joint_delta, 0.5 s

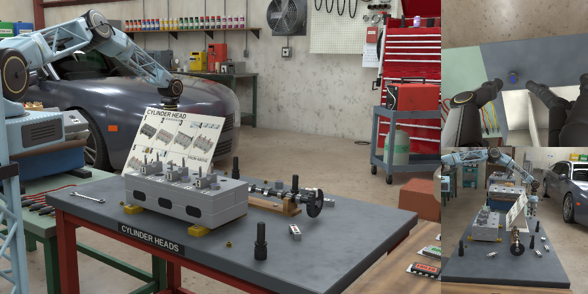R joints -11 72 -27 58 31 57 98, 938 -11 70, 0 0 -100, -40 -92 0, 46, tips 0 -36 176, 30 124 157, 0 34 178, -30 124 157. Torso joints 610. Camera -809 -1011 524, 89 39 -21, 40 -92 0

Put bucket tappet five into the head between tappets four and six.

R499512504499502489502501t500500500m500500500
